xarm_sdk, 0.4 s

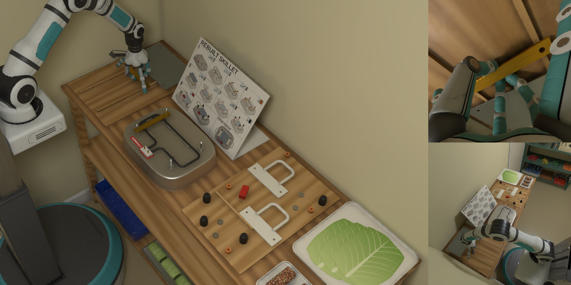R 615 150 26, -1 -1 -100, 100 -1 -1, 20, tips 0 -18 147, 106 -34 135, 10 15 146, -9 15 147, -106 -34 135. Base. Camera -261 -1354 1556, 44 49 -75, 77 -63 4
arm.set_servo_cartesian([615.0, 149.7, 25.7, -179.7, 0.5, 89.5])
arm.set_gripper_position(107)
arm.move_thumb(0.0, -18.0, 146.8)
arm.move_index(106.0, -34.3, 135.0)
arm.move_middle(10.0, 15.2, 146.1)
arm.move_ring(-9.3, 15.0, 147.0)
arm.move_little(-105.8, -34.4, 135.3)
base.move(0.0, 0.0, 0.0)

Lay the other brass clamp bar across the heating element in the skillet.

arm.set_servo_cartesian([614.9, 149.9, 29.6, -179.7, 0.5, 89.5])
arm.set_gripper_position(29)
arm.move_thumb(0.0, -6.5, 141.1)
arm.move_index(98.4, -31.7, 140.5)
arm.move_middle(7.0, 7.2, 142.1)
arm.move_ring(-4.5, 5.4, 142.2)
arm.move_little(-99.6, -32.4, 140.0)
base.move(0.0, -0.1, 0.0)
